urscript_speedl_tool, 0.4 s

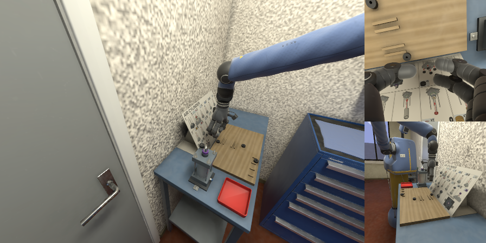R 205 484 599, 0 100 -1, -73 -1 -68, 28, tips 0 -26 159, 15 24 160, -15 25 160. Base. Camera 619, 0 56 83, 100 0 0

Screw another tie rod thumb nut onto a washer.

speedl(in_tool([-0.021, -0.122, 0.126, 0.01, 0.01, -0.67]), a=5)
rq_move(208)
set_thumb([0.000, 0.000, 0.000])
set_index([0.000, 0.000, 0.000])
set_middle([0.000, 0.000, 0.000])
set_base([0.000, 0.000, 0.000])
